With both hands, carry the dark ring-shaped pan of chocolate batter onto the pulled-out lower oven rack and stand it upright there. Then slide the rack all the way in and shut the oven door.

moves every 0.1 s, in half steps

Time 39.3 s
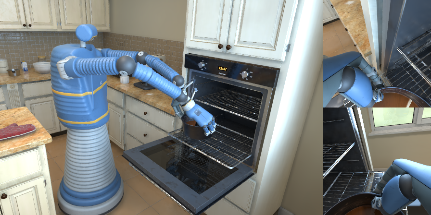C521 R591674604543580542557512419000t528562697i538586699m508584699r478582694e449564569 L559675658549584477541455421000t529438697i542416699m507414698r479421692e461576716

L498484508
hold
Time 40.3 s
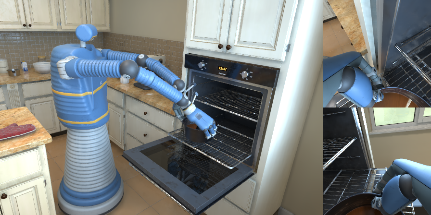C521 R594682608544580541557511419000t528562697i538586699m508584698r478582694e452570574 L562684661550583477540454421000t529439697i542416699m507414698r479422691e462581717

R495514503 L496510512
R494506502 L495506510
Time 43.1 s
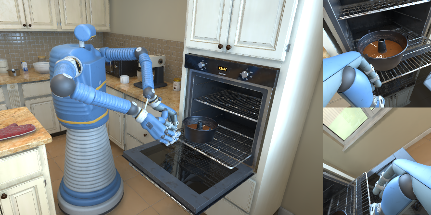C521 R526667570575540553537541417030t527547698i537603699m508603699r478603694e385580510 L522692618513593465419489442030t527453698i537397700m507398699r478397693e460568715

R383540457530510495500 L476556434535548463500e480622437
R386544457531512496500 L482556440537546462500e473632441
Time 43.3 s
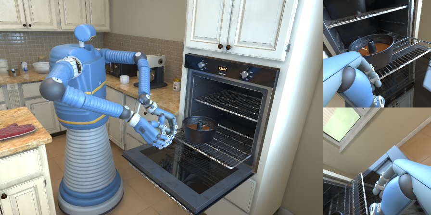C521 R516670566577534554535548419030t527547698i537603699m508603699r478603694e374584507 L521697613518595474411505455030t527453698i537397700m507398699r478397693e459577711

R391546461529512498500 L489552447538542463500e467630443
R399546463528512499500 L494550454537538466500e466642463
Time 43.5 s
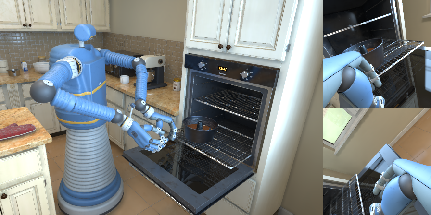C521 R507674563580528553533554423030t527547698i537603699m508603699r478603694e364586505 L520702608526595483407519469030t527453698i537397700m507398699r478397693e457587706

R402548466528510499500 L508550468535534470500e467648479
R399554466529512500500 L523550485535530470500e463648491
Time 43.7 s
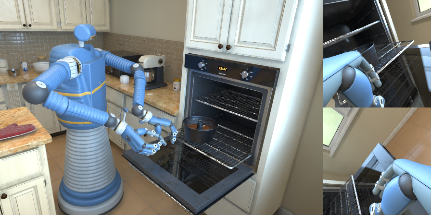C521 R498678559582523553530561427030t527547698i537603699m508603699r478603694e356588505 L521706605532594492406530482030t527453698i537397700m507398699r478397693e454599703

R396560465530512502500 L539540508525524476500e477622508
R395564468532514501500 L546524530513514484500e492578524
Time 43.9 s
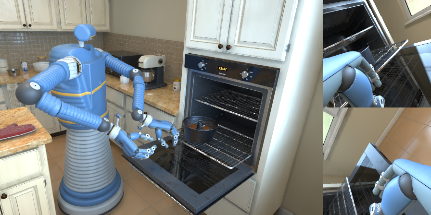C521 R490683556584518551527567431030t527547698i537603699m508603699r478603694e348589504 L525710606538593498408537492030t527453698i537397700m507398699r478397693e452610703

R398570469532516501500 L556508549
R400576472531516504500 L564500561
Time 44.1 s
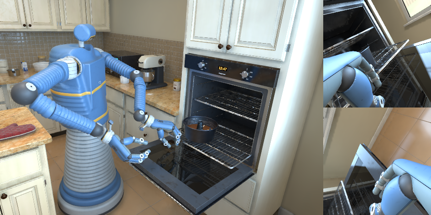C521 R481689553586513549524574437030t527547698i537603699m508603699r478603694e343589505 L529710609539592499408539494030t527453698i537397700m507398699r478399692e453613707

R407582475532516505500 L573498572r500497501
R414586478533516507500 L586498580r499496502
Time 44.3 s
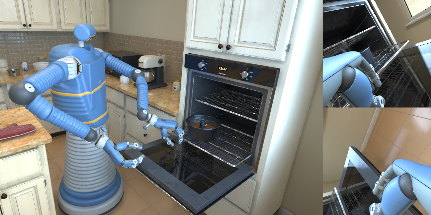C521 R473697550589509545520580444030t527547698i537603699m508603699r478603694e341590505 L536710615540592498408540493030t527453698i537397700m507398699r478398693e455613711

R420592483533516510500 L590498582
R425598487533518510500 L592498586r499496502
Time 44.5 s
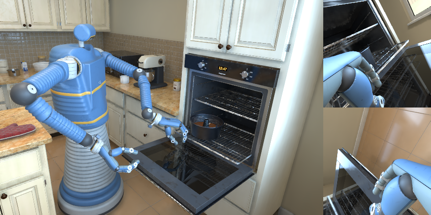C521 R466705548591507542516586452030t527547698i537603699m508603699r478603694e342590505 L544711622540592498408540493030t527453698i537397700m507398699r478397694e458611716

R434604490531518511500 L592496586e519504547
R444610498529518512500e600532504 L592496586e516508547
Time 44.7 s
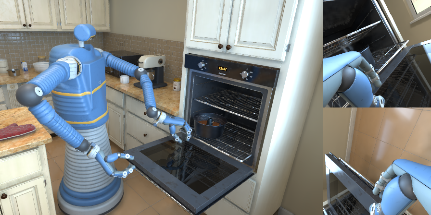C521 R460715547593505537512591460030t527547698i537603699m508603699r478603694e348591505 L552711629540592498408539493030t527453698i537397700m507398699r478396694e460611721

R460614505528518513500e612544511 L591496584r500498500
R472616511526518514500 L589496585
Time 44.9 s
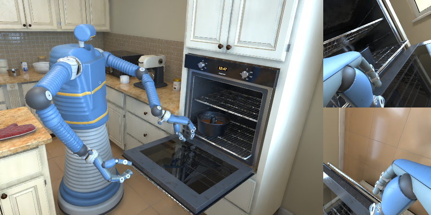C521 R457725547594504533507594467030t527547698i537603699m508603699r478603694e358595505 L560711636539592498408539493030t527453698i537397700m507398699r478396694e462611725

R485618517525516512500 L585496583r500499500
R498618523521516515500 L579496577
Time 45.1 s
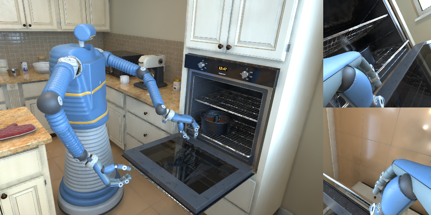C521 R456736549596504529504597475030t527547698i537603699m508603699r478603694e368601508 L568711642539592498408539493030t527454698i537397700m507398699r478396694e463610729

R513614527519514514500 L568496568r500499500
R524604530515512512500 L554494553
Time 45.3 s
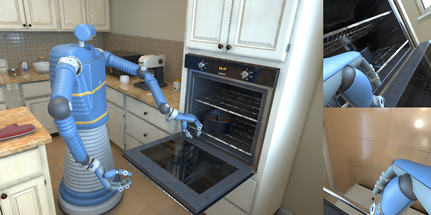C521 R457746551597505525500598481030t527547698i537603699m508603699r478603694e378609511 L574711648539592498408539493030t527454698i537397700m507398699r478395694e464610732

R526588529510510512500 L538494540
R524570525507508510500 L524494525
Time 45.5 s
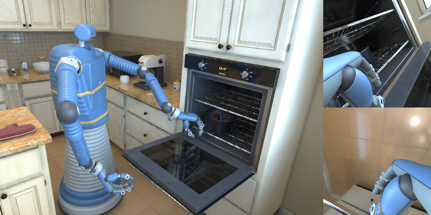C521 R460755553597506523498599484030t527547698i537603699m508603699r478603694e385616516 L577710650539592497408539493030t527454698i537397700m507398699r479399693e464610733

R518542517504506509500 L513496520r500498501
R511518510 Lr499496501
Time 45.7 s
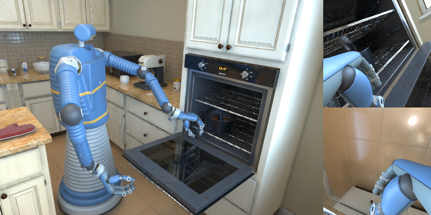C521 R461759554598507521496599486030t527547698i537603699m508603699r478603694e389620518 L577710651540592497408539493030t527454698i537397700m507398699r479401692e464610733

L507498514r499494502
L505498516r498492502
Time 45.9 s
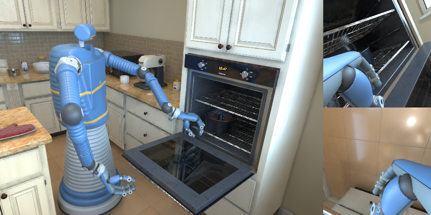C521 R462759555597508521495599485030t527547698i537603699m508603699r478603694e389620519 L578710651540592497408540493030t527454698i537397700m507398699r479402692e464610733

Lr498490503
Lr497489503
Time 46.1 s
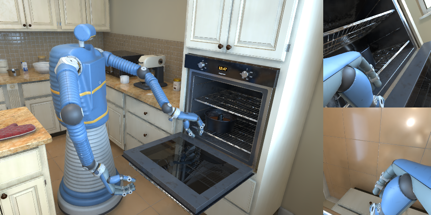C521 R462759555597509521494599485030t527547698i537603699m508603699r478603694e390620519 L578710651540592498408540493030t527454698i537397700m507398699r479402692e464610733

R498496501 L505498516r497488503
L505498516498498501500r497487504
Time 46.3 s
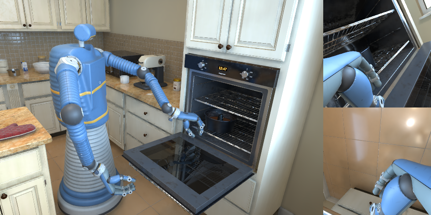C521 R462759555597509521494599485030t527547698i537603699m508603699r478603694e390620518 L577710651540592498409540493030t527454698i537397700m507398699r478401692e464610733

R497494502 Lr497487504
R497492502 Lr497486504
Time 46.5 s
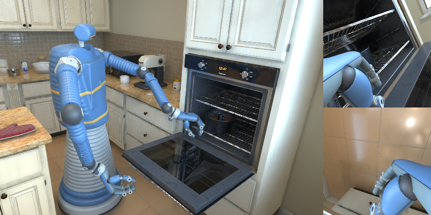C521 R462759555597509521494599485030t527547698i537603699m508603699r478603694e390620518 L577710650540592498408540493030t527454698i537397700m507398699r478400693e464610733

Lr497486503
Lr497485503
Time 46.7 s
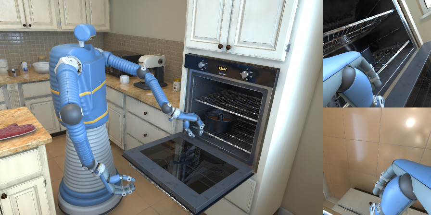C521 R462759555597509521494599485030t527547698i537603699m508603699r478603694e389619518 L577710650540592498408540493030t527454698i537397700m507398699r478399693e464610732

hold
Lr498485503
R502496503t500504500i500497500m500496500r500496500 L505494516r498484503
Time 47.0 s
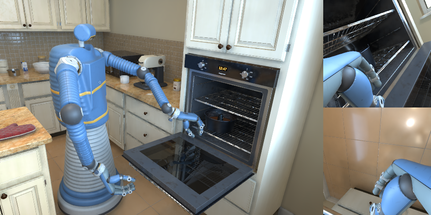C521 R462759555597509521494599485030t527547698i537603699m508603699r478603694e389619518 L577710650540592498409540492030t527454698i537397700m507398699r478399693e464610732

R510496512i500496500m500495500r500495500 L481476500500500500500
R524496525t500504500i500496500r500495500 L450452482501498497500r497484504e507478503
